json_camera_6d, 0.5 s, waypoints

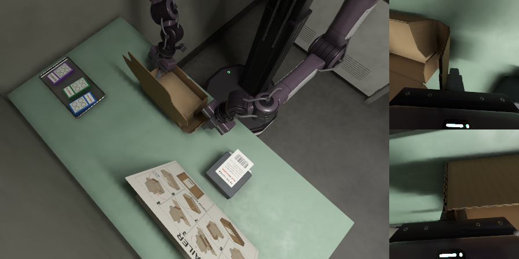R -164 -213 1007, -40 62 67, 67 70 -24, 9. L 39 -13 897, -43 30 85, 65 76 6, 0. Base. Camera 902, 1 -34 -94
{"right": {"position": [-0.164, -0.213, 1.007], "rotation": [0.621, -0.356, 0.698, 0.672, 0.700, -0.242], "gripper": 0.009}, "left": {"position": [0.039, -0.013, 0.897], "rotation": [0.633, -0.575, 0.519, 0.645, 0.762, 0.058], "gripper": 0.000}, "base": [0.000, 0.000, 0.000]}

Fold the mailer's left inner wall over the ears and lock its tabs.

{"right": {"position": [-0.163, -0.210, 1.012], "rotation": [0.618, -0.331, 0.713, 0.666, 0.702, -0.251], "gripper": 0.000}, "left": {"position": [0.028, -0.030, 0.886], "rotation": [0.581, -0.601, 0.549, 0.596, 0.773, 0.217], "gripper": 0.040}, "base": [0.000, 0.000, 0.000]}
